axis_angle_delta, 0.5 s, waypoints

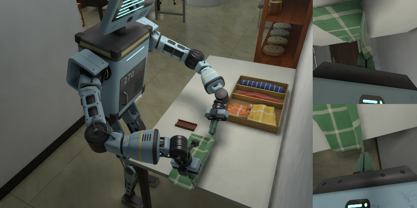R 571 -350 925, 18 21 -96, 98 -2 18, 2. L 557 -33 903, 4 -87 -48, 93 -15 35, 2. Base. Camera 811 -992 1825, -41 69 -60, 88 47 -7

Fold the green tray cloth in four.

right position: -0.4 -0.1 -0.1; rotation: -0.89 0.07 -0.45 0.2; gripper: 0.0
left position: -0.2 0.3 -0.1; rotation: 0.28 -0.70 -0.66 1.8; gripper: 0.0
base: 0.0 0.0 0.0
